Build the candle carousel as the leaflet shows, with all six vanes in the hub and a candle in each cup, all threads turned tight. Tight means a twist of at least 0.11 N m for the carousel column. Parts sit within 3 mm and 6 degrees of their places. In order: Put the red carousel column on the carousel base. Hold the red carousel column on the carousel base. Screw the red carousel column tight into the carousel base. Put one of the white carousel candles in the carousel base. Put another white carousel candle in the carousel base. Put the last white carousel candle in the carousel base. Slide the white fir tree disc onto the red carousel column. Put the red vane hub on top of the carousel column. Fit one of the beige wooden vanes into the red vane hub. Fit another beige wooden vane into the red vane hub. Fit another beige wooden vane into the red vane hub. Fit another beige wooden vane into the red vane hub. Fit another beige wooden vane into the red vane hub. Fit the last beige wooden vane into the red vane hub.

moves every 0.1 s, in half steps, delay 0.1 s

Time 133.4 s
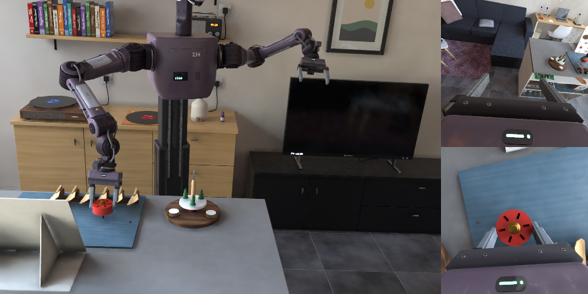C521 R405705608498593464400500507070e362606682 L609615755499553415400495498110e547607845

R548414512501482502500
R563410516500476500500
R570408517500474500500
R572406516500472500500e515468484
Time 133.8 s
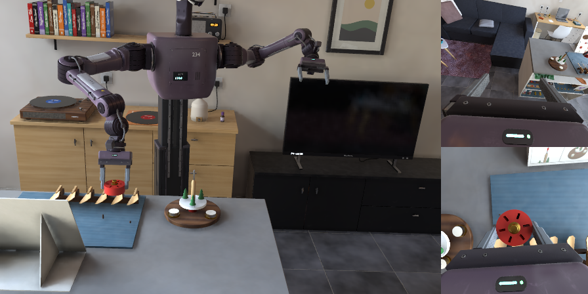C521 R417685611503593464400500491070e360601683 L609615755499553415400495498110e547607845

R575408517500472500500
R577412521502472499500
R585422524502468499500
R593434522500464500500
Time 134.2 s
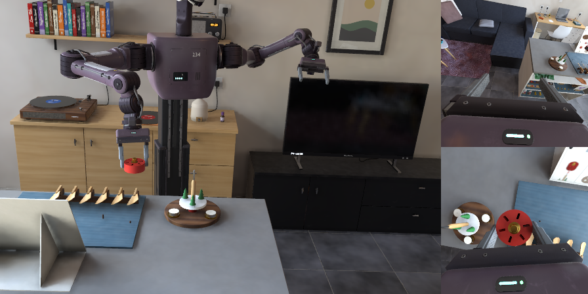C521 R434666615511593466405500469070e364594679 L609615755499553415400495498110e547607845

R601450525500460500500
R609466527500458500500
R611484528500458500500e567484468
R611502528500458500500
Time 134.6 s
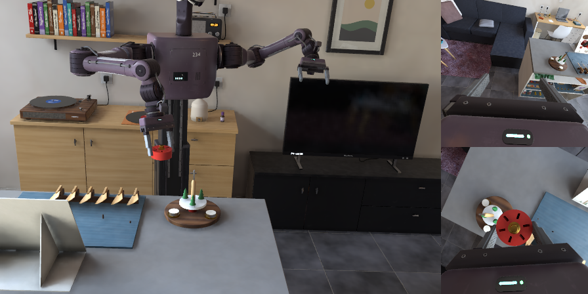C521 R458656620521593471419500442070e375590672 L609615755499553415400495498110e547607845

R602520528499460498500
R590536525499464498500
R561544517499474498500
R535544512499486498500
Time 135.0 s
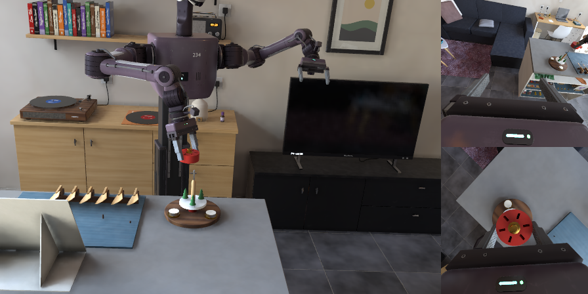C521 R480662626528593478439500421070e390591667 L610615755499553415400495498110e547607845

R512526507499494498500
R499506503
hold
hold
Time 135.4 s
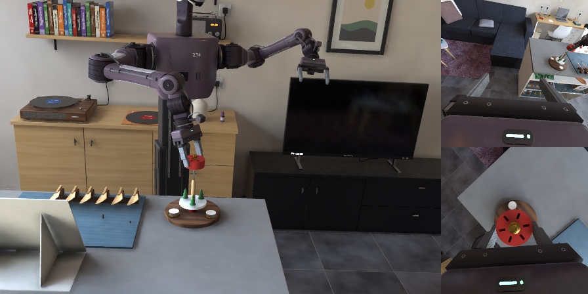C521 R483667627529593479443500418070e393593666 L609615755499553415400495498110e547607845

hold
hold
hold
hold
hold
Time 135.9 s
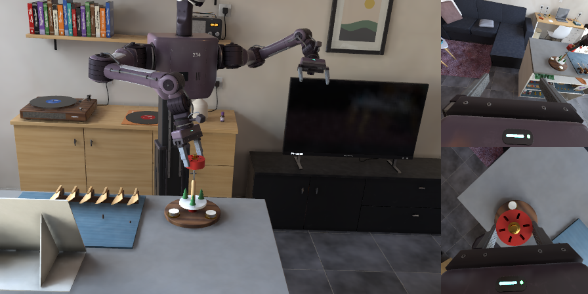C521 R483667627529593479443500418070e394594666 L609615755499553415400495498110e547607845

R496500502
R496504502
R496508502
R496508502
R496508502
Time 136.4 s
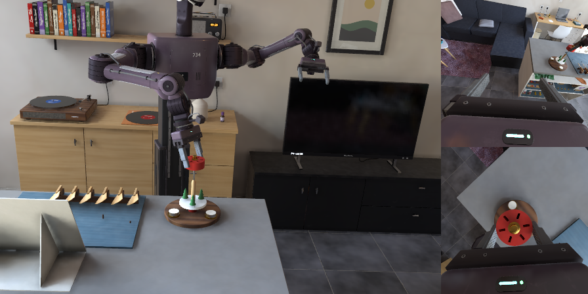C521 R483668627529593479443500418070e393594666 L609615755499553415400495498110e547607845

R496508502
R496508502
R498508501
R498508501
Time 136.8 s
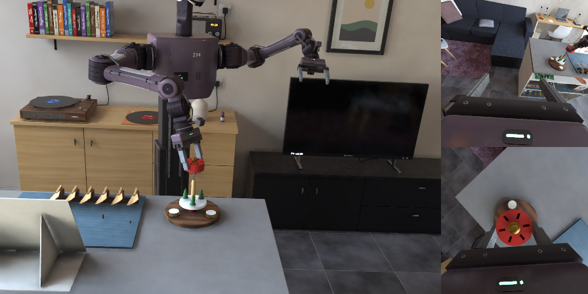C521 R483670627529593479443500418070e393595666 L609615755499553415400495498110e547607845

R496508502
R496510502
R496510502
R496508502
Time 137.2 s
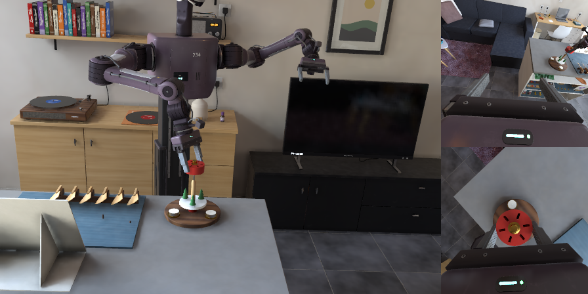C521 R483673627529593479443500418070e394596665 L609615755499553415400495498110e547607845

R498508501
R498508501
R496508502
R496508502
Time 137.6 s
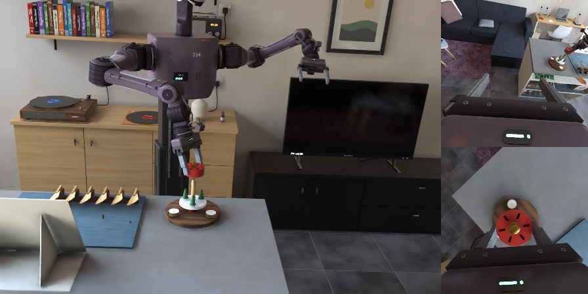C521 R483675627529593479443500418070e394597665 L609615755499553415400495498110e547607845

R496508502
R498506501
hold
hold
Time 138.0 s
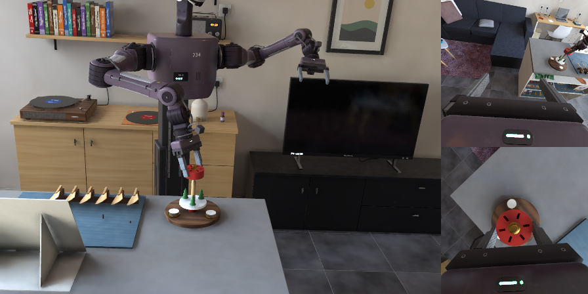C521 R483677627530593479442500418070e394598665 L609615755499553415400495498110e547607845

R496500502500500500519
hold
hold
hold
hold
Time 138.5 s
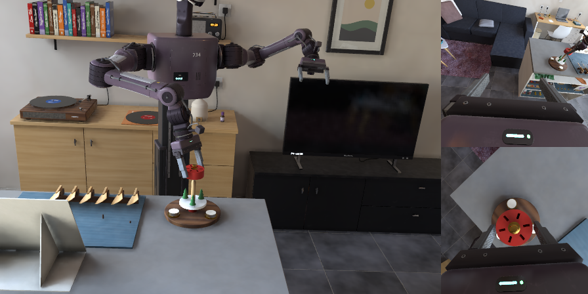C521 R483677627529593479442500418089e394598665 L610615755499553415400495498110e547607845

hold
R498486501
R498462501
R493446503504508498500
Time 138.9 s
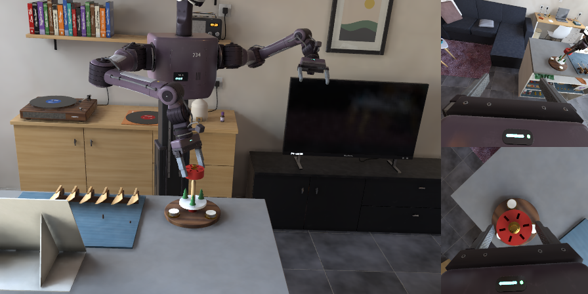C521 R483675627529593479443500418089e394598665 L609615755499553415400495498110e547607845

R485446505507520497500
R476460510510540493500
R464480513515564490500e477496507 Le505500497
R456492515518578487500
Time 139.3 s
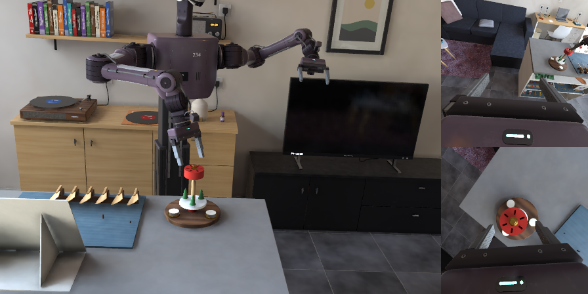C521 R480665628528593478425507434089e391594666 L610615755499553415400495498110e547607845

R454496515519582484500
R454500515519584484500
R454500515519586484500e473500509
R455500517518588482500e474488510
